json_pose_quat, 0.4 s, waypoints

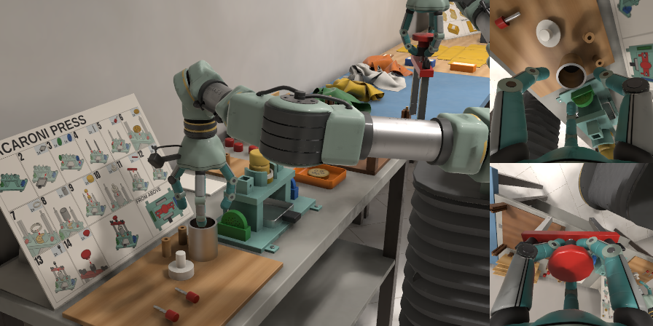R 275 -296 337, 0 0 -100, 24 97 0, 20, tips 0 -19 146, 16 8 145, -16 8 145. L 586 246 110, 0 0 -100, 99 -12 0, 76, tips 0 47 147, 40 -23 147, -40 -23 147. Base. Camera 102 1189 620, 36 -86 -37, -92 -39 0
{"right": {"position": [0.275, -0.296, 0.337], "rotation": [0.001, -0.121, -0.993, -0.002], "gripper": 0.020, "thumb": [0.000, -0.019, 0.146], "index": [0.016, 0.008, 0.145], "middle": [-0.016, 0.008, 0.145]}, "left": {"position": [0.586, 0.246, 0.110], "rotation": [0.000, -0.749, -0.662, 0.001], "gripper": 0.076, "thumb": [0.000, 0.047, 0.147], "index": [0.040, -0.023, 0.147], "middle": [-0.040, -0.023, 0.147]}, "base": [0.000, 0.000, 0.000]}

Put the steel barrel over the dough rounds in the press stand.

{"right": {"position": [0.274, -0.296, 0.340], "gripper": 0.035, "thumb": [0.002, 0.019, 0.118], "index": [-0.023, -0.019, 0.104], "middle": [0.020, -0.017, 0.110]}, "left": {"position": [0.586, 0.247, 0.066], "rotation": [0.000, -0.749, -0.662, -0.003], "thumb": [0.000, 0.046, 0.147]}}
